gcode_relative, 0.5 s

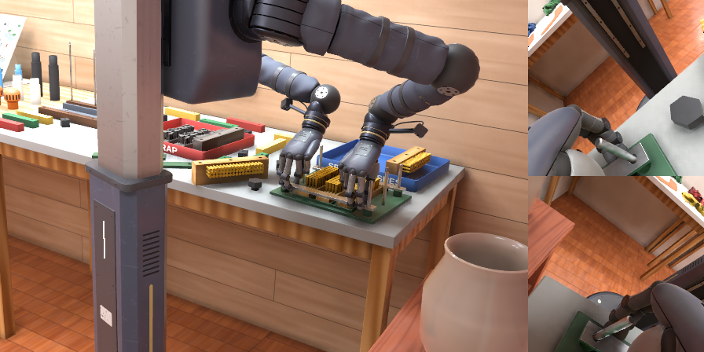R 353 -227 38, 1 0 -100, -98 -19 -1, 22, tips 15 27 125, 24 64 125, 7 64 125, -10 43 56, -22 42 51. L 315 -45 36, 0 -1 -100, 98 19 0, 22, tips 15 -29 124, 24 -66 125, 6 -66 124, -10 -43 56, -22 -42 51. Base. Camera -775 -1063 561, 66 68 -32, 73 -68 6

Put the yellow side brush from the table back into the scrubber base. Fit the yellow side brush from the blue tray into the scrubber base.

T1 G91 G1 X0.4 Y0.6 Z55.0 A0.0 B0.0 C-0.3 S73.8
T1 M100 (thumb) 0.0 -23.7 0.1
T1 M100 (index) 0.0 26.2 0.1
T1 M100 (middle) 0.0 25.6 0.6
T1 M100 (ring) 0.2 -2.6 8.0
T1 M100 (little) 0.6 -2.2 5.2
T2 G91 G1 X0.3 Y0.7 Z57.4 A0.2 B0.1 C0.0 S73.4
T2 M100 (thumb) -0.1 24.5 0.1
T2 M100 (index) -0.1 -23.2 0.0
T2 M100 (middle) 0.0 -24.0 1.0
T2 M100 (ring) 0.5 1.5 8.6
T2 M100 (little) 0.3 2.7 6.5
